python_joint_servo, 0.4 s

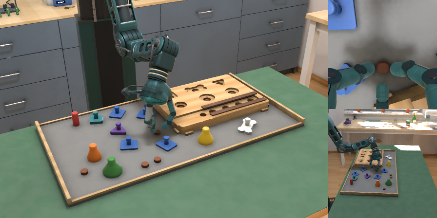R joints -11 18 93 -33 -87 -127, 517 25 46, 1 0 -100, -68 73 0, 28, tips 0 -22 153, 19 11 152, -19 11 153. Torso joints 715. Base. Camera 1495 -284 699, -82 28 -50, 33 94 -2
arm.servo_j([-0.196, 0.311, 1.624, -0.581, -1.523, -2.218])
arm.gripper.move(0.028)
arm.move_thumb(0.000, -0.022, 0.153)
arm.move_index(0.019, 0.011, 0.152)
arm.move_middle(-0.019, 0.011, 0.153)
torso.move(0.715)
base.move(0.000, 0.000, 0.000)

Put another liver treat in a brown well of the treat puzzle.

arm.servo_j([-0.194, 0.305, 1.608, -0.581, -1.505, -2.208])
arm.move_thumb(0.000, -0.022, 0.152)
